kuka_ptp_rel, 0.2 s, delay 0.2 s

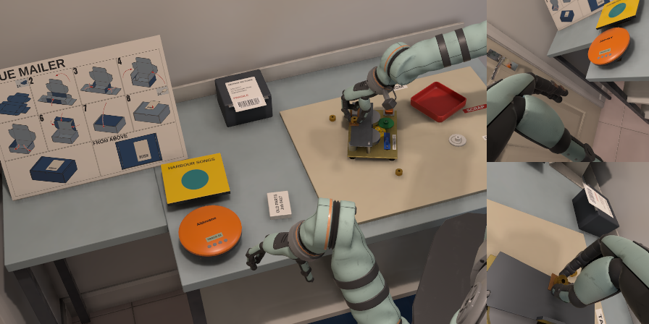R joints 7 76 -27 104 60 -48 51, 424 -439 68, -1 0 -100, 100 -4 -1, 2, tips 13 29 104, 13 52 106, 6 37 58. L joints 18 -6 -19 131 43 -146 73, 392 102 194, 0 0 -100, -100 0 0, 81, tips 13 10 103, 18 -89 104, 3 -89 105. Torso joints 329. Base. Camera 84 775 1222, 33 -62 -71, -92 -39 -8

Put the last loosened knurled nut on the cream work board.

R: PTP_REL {A1 1.83, A2 -3.63, A3 3.13, A4 -8.74, A5 27.82, A6 -11.93, A7 -37.59}
R: GRIP(0.0)
R: SET_thumb({thumb_x 0.1, thumb_y -1.4, thumb_z 0.1})
R: SET_middle({middle_x 0.0, middle_y 0.1, middle_z -2.4})
L: PTP_REL {A1 0.03, A2 -0.07, A3 -0.12, A4 -0.04, A5 -0.10, A6 -0.05, A7 0.07}
